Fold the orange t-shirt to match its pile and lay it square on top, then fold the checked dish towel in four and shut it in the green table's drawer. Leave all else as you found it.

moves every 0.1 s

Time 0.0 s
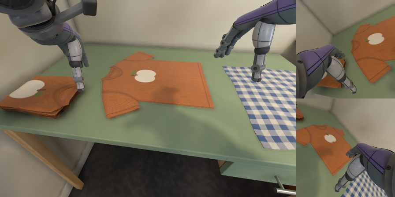C543 R551538322500600500472500596096t515488623i521606624m504606625r487607622e617496251 L457546323500600500528500404096t515512623i521394624m504394625r487393622e402520261 E484542

hold
E510500
E534501
E568501
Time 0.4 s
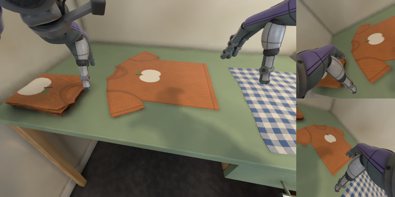C543 R557538318500600500478500598096t515488623i521606624m504606625r487607622e618496243 L463546326500600500522500402096t515512623i521394624m504394625r487393622e404520267 E488542

E602502
E625502
E633502
E621502
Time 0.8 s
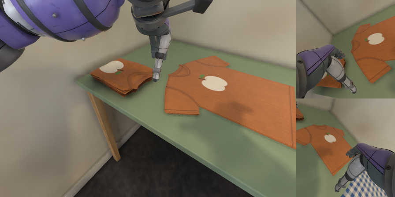C543 R594537280500600500527500596096t515488623i521606624m504606625r487607622e611496185 L515546332500600500473500404096t515512623i521394624m504394625r487393622e435519308 E516543

E594502
E558501
hold
hold
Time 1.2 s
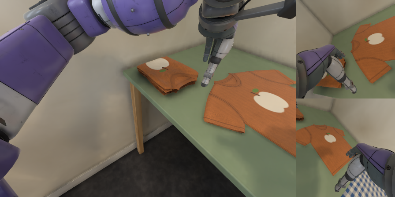C543 R604537254500600500551500586096t515488623i521606624m504606625r487607622e597496158 L541546325500600500449500414096t515512623i521394624m504394625r487393622e458519323 E531543

hold
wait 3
E498500
E484501
E460503
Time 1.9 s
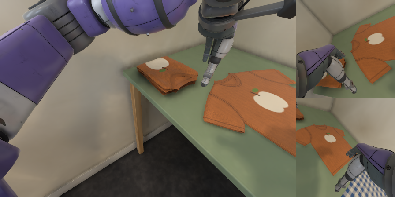C544 R603537257500600500549500587096t515488623i521606624m504606625r487607622e598496160 L539546325500600500451500413096t515512623i521394624m504394625r487393622e456519322 E530543

E428505
E396507
E368509
E348510
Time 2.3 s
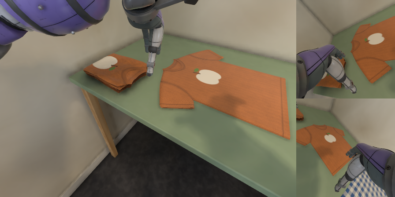C545 R582537297500600500509500600096t515488623i521606624m504606625r487607622e617495207 L495545333500600500491500400096t515512623i521394624m504394625r487393622e421519295 E506545

E336510
E332510
E339510
E355509
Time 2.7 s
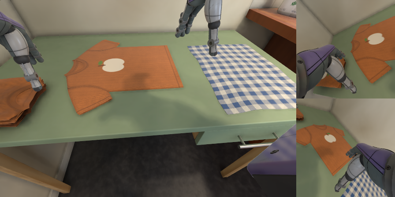C548 R520536334500600500444500583096t515488623i521606624m504606625r487607622e604494286 L430544306500600500556500417096t515512623i521394624m504394625r487393622e397518230 E466547

E378508
E408506
E442504
hold
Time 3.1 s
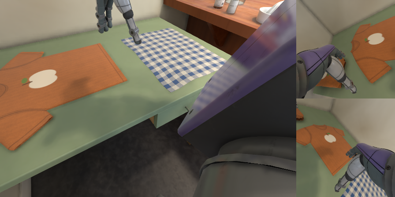C549 R479535334500600500417500555096t515488623i521606624m504606625r487607622e575494322 L406544274500600500583500445096t515512623i521394624m504394625r487393622e404517191 E444549

hold
hold
hold
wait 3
B501502493
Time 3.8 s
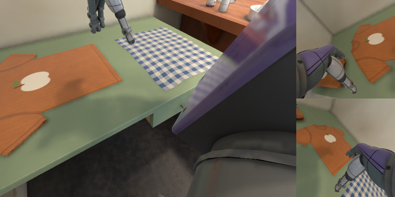C549 R477535333500600500415500553096t515488623i521606624m504606625r487607622e573494323 L405544272500600500585500447096t515512623i521394624m504394625r487393622e405517189 E443549

B504507480
B508514463
B512519448
B515523436
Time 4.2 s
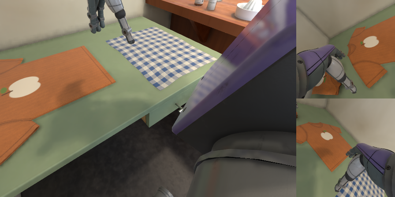C549 R477535333500600500415500553096t515488623i521606624m504606625r487607622e573494323 L405544272500600500585500447096t515512623i521394624m504394625r487393622e404517189 E443549

B516525429
B516526426
B516525429
B514522437
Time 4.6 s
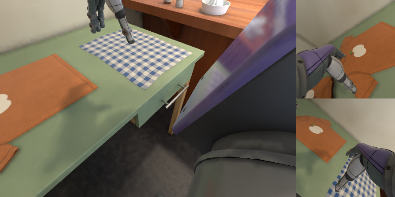C549 R477535333500600500415500553096t515488623i521606624m504606625r487607622e574494322 L405544272500600500585500447096t515512623i521394624m504394625r487393622e403517192 E443549

B512519446
B508514461
B505507480
hold
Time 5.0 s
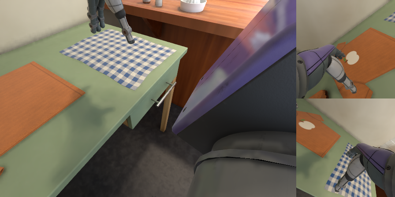C549 R477535333500600500415500553096t515488623i521606624m504606625r487607622e573494323 L405544272500600500585500447096t515512623i521394624m504394625r487393622e404517190 E443549

hold
hold
hold
hold
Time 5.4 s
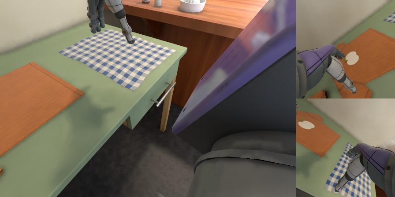C549 R477535333500600500415500553096t515488623i521606624m504606625r487607622e573494324 L405544272500600500585500447096t515512623i521394624m504394625r487393622e404517189 E443549

hold
E502500
E517497
E544492
E579486
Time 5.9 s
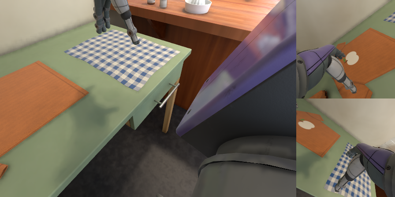C549 R483535334500600500419500558096t515488623i521606624m504606625r487607622e578494319 L407544277500600500581500442096t515512623i521394624m504394625r487393622e402517195 E446548

E611481
E633478
E644476
E638477
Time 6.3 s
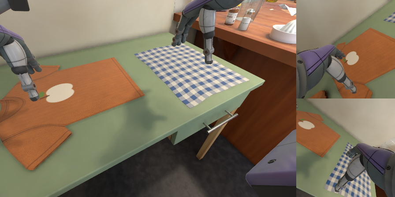C544 R534537329500600500456500590096t515488623i521606624m504606625r487607622e611496271 L441546314500600500544500410096t515512623i521394624m504394625r487393622e398519244 E474543

E619480
E586485
hold
hold
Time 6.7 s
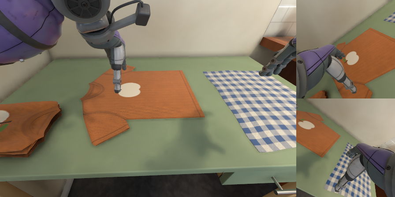C540 R573539305500600500496500600096t515488623i521606624m504606625r487607622e619497220 L482547330500600500504500400096t515512623i521394624m504394625r487393622e413521284 E498539

hold
hold
hold
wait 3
R502501501500501501500
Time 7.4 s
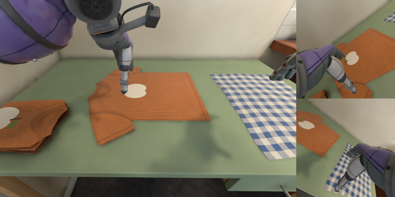C539 R575539303500600500499500600096t515488623i521606624m504606625r487607622e619497217 L485547331500600500501500400096t515512623i521394624m504394625r487393622e415521286 E500539

R507502502501502502500
R512504503501504504500
R516506504501506506500e510524498
R518510506501507507500e512531499
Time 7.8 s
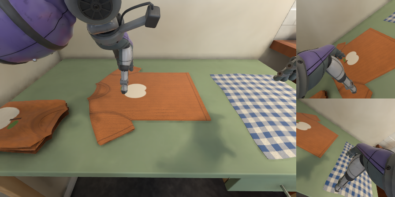C539 R579540305494600501504499600096t515488623i521606624m504606625r487607622e622503217 L485547331500600500501500400096t515512623i521394624m504394625r487393622e415521286 E500539

R518515509501507508500e511535504
R516520513500508509500e511541509
R509523516499506510500e509545517
R501527520499504509500e507546524
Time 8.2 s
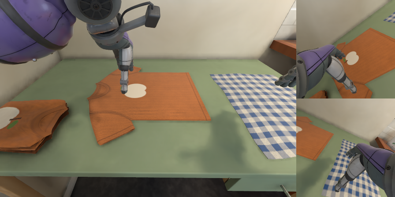C539 R585548310481598503514500599096t515488623i521606624m504606625r487607622e626520220 L485547331500600500501500400096t515512623i521394624m504394625r487393622e415521286 E500539

R491527524498502507500e503544532
R481527528498500505500e497540541
R472524530497498503500e492533546
R463520531498496500500e486524552
